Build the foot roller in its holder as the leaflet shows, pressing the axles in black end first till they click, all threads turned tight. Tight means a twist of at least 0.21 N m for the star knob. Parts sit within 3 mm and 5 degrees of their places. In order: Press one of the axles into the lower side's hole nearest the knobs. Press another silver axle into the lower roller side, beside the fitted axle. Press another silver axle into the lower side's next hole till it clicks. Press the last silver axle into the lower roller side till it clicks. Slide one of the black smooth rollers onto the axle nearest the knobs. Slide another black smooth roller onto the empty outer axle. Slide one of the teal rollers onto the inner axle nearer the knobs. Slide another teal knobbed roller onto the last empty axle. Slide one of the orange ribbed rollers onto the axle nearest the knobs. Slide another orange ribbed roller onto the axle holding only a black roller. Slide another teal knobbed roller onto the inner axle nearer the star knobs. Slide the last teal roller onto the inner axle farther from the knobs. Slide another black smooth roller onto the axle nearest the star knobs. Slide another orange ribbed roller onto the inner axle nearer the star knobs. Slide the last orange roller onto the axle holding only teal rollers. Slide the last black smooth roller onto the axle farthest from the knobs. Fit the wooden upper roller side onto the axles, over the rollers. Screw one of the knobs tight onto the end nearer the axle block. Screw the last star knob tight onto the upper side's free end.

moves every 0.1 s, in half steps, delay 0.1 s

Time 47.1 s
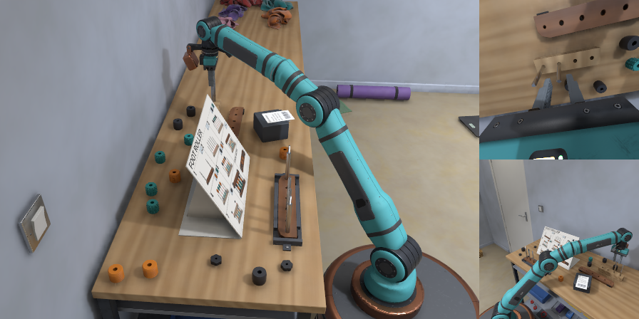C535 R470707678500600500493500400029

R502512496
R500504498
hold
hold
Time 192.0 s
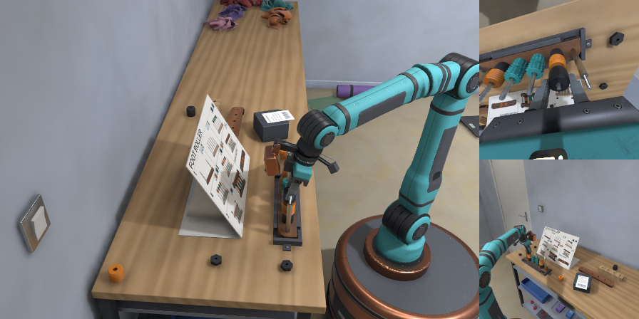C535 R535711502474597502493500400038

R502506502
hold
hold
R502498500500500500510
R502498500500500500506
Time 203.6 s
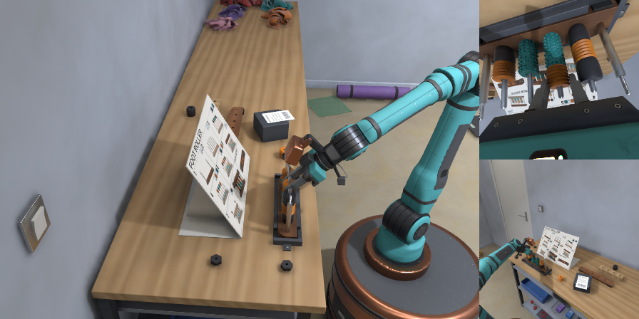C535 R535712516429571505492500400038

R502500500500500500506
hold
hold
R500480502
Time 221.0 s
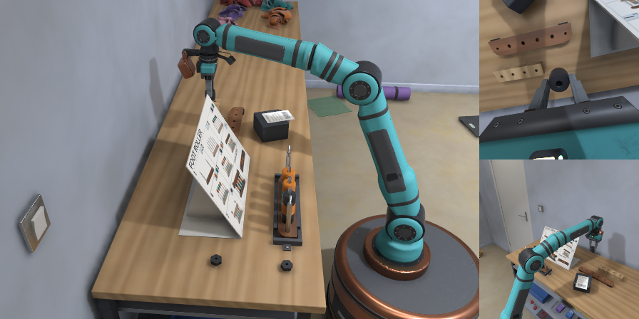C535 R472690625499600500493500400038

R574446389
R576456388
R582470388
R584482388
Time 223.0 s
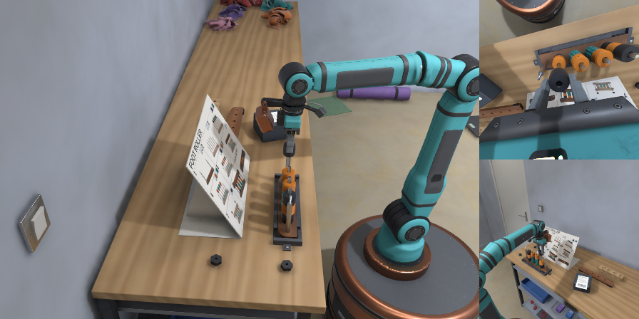C535 R539696543499600500493500400038

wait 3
R502498502
R502498504
hold
hold
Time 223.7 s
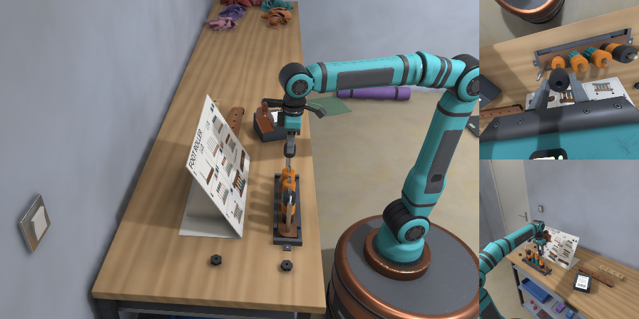C535 R539696543500600500493500400038

hold
R502504500
R502510500
R502518500
R504530500
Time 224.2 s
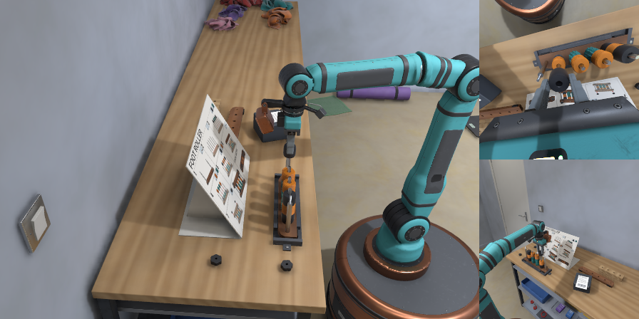C535 R539697543500600500493500400038

R504556500
R504580500
R502572502
R502548502
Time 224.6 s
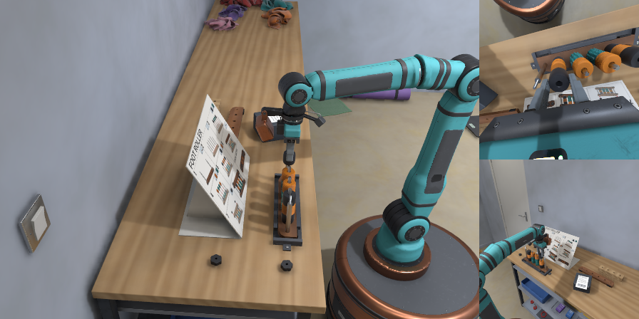C535 R539706543500600500493500400038

R502520502
R502506500
hold
hold
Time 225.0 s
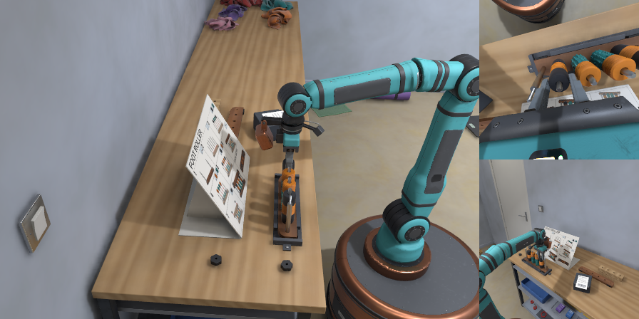C535 R539712543500600500493500400038

R502500500500500500510
R502500500500500500506
hold
hold
R502480502
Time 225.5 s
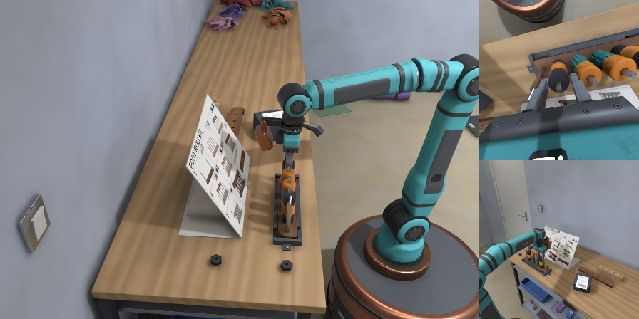C535 R539712543500600500493500400044

R502448502
R501414508
R497388520
R491392547500490500503
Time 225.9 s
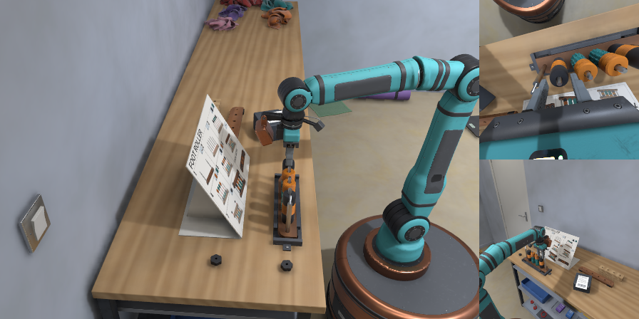C535 R539706543500600500493500400044

R484416579500472500500
R476448608502458500505
R472474624502452500500
R469490633502452500503
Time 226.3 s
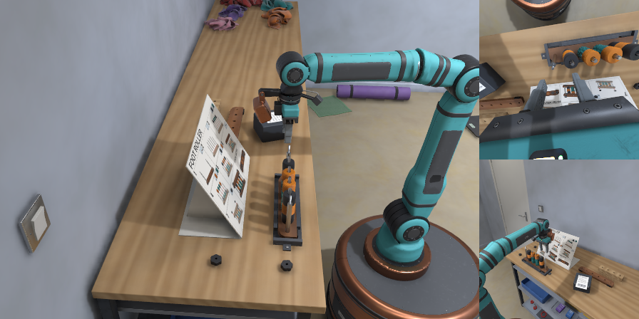C535 R536691554500600500505500400050

R469498635500452500500
R468506634500452500503
R464512633502454501500
R459522630503454499503
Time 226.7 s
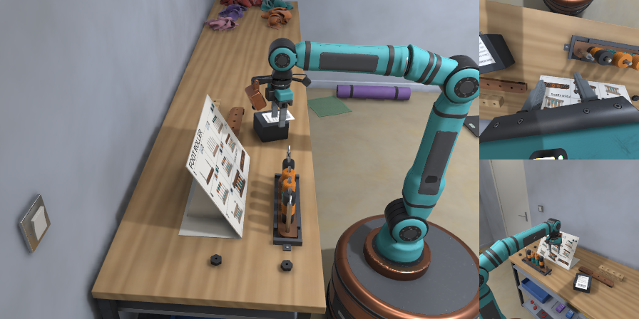C535 R531690576500600499533499406056

R457530627503454499500
R451540623502452501503
R450546619502450501500
R448554615502448501503
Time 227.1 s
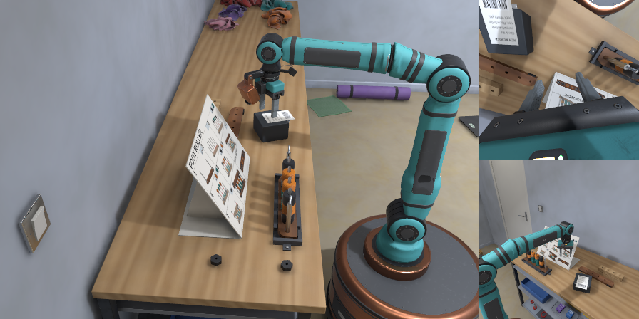C535 R523694597500600499557499418062

R445562610503448500500
R442566605503450500503
R443570601501452501500
R441572597501452502503
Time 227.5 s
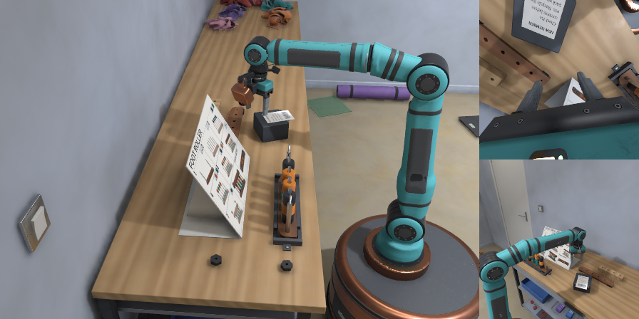C535 R514704616500600500579500438068

R441576595501454502500
R441576594502454499503
R441576593502454499500
R443574588502456499500
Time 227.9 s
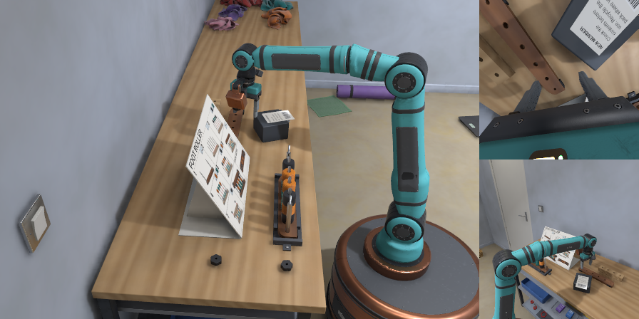C535 R503717632500600500593500462074

R447568581501458502500
R458552562501468502500
R477530537
R492510515502492500503
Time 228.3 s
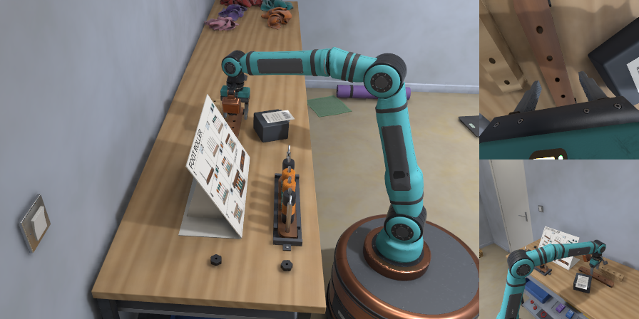C535 R494729646500600500599500486074

hold
hold
hold
hold
hold
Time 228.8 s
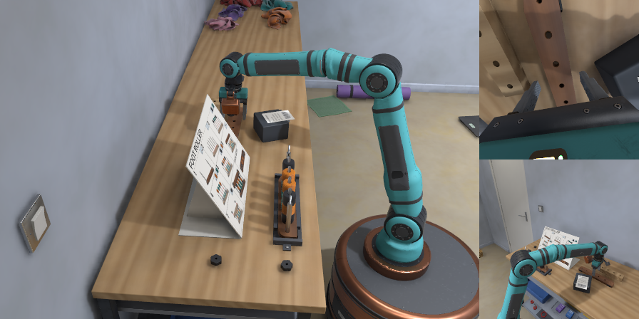C535 R493731648500600500599500489077

R500522498
R500546496
R500556496
R502548498
R502528498
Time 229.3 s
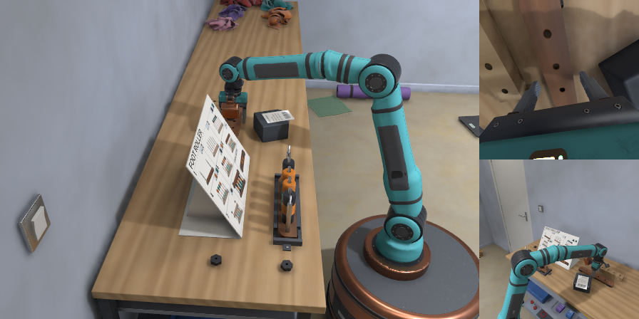C535 R493737648500600500599500489077

R502514498
hold
hold
R502498500
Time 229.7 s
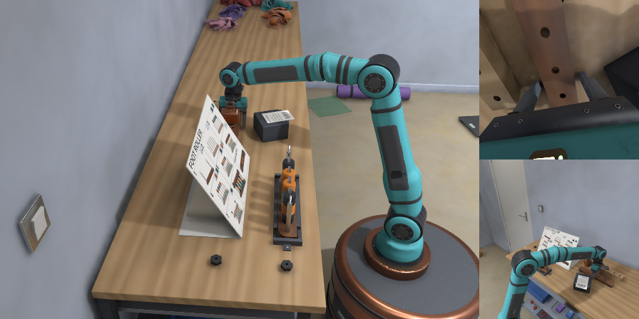C535 R493741648500600500599500489077

R502498500500500502460
R502498500500500502460
R502498500500500500460
R502498498500500500460
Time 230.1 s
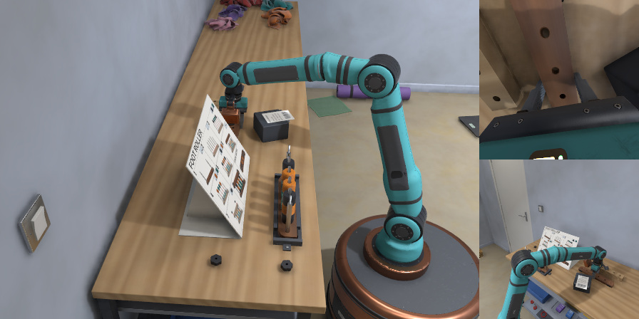C535 R493741648500600501599500489056

R502498498500500500490
R502498498500500500490
R502498500500500500490
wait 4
R507464493
R514432484
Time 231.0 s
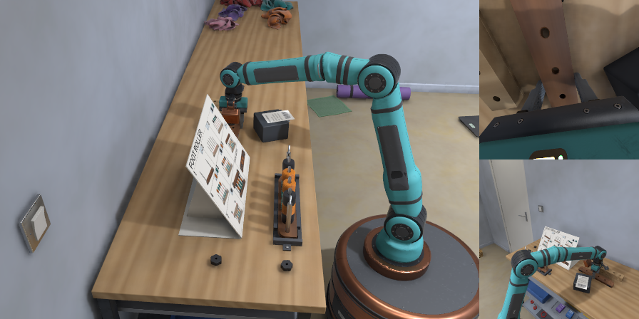C535 R493741648500600500599500489056

R533402468
R551392452
R564390441500498500500
R567390436
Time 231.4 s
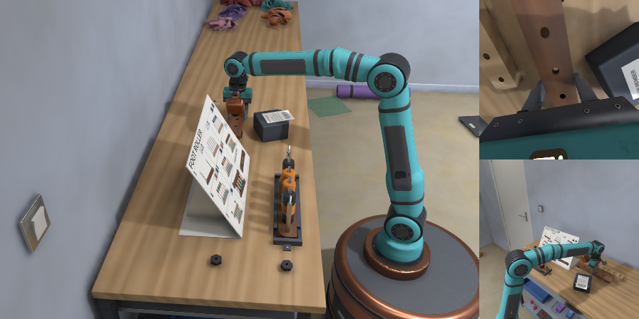C535 R498726643500600501599500489056

R567392432
R567396429
R562402419
R559410408
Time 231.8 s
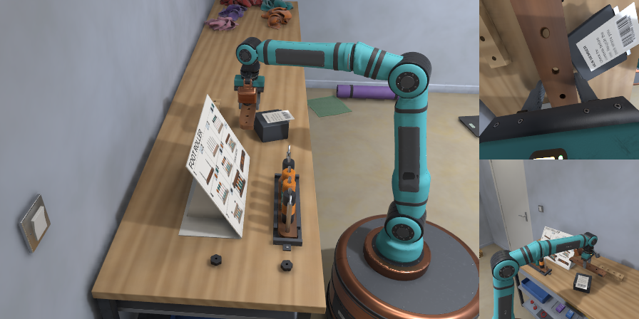C535 R509708631500600501600500490056

R550422394
R545434383498498500500
R536448374
R529458368
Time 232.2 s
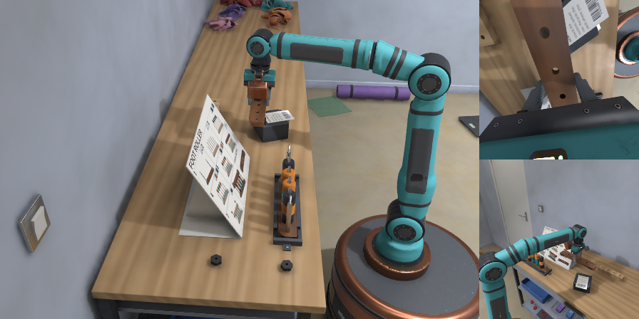C535 R518696614500600501600500491056

R519470364
R513480360
R509488359
R507494359
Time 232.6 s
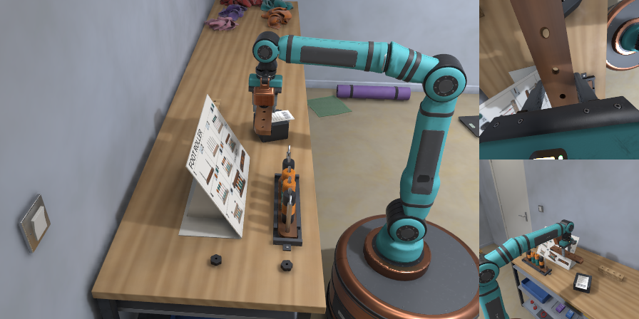C535 R521691591500600501600500491056

R505496359498498500500
R503496359
R503498357
R502498357
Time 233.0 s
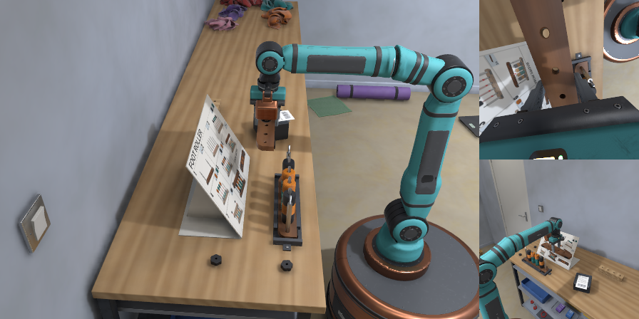C535 R522691568500600501600500492056

R502498357
R502498357
R502498357498498500500
R502502363
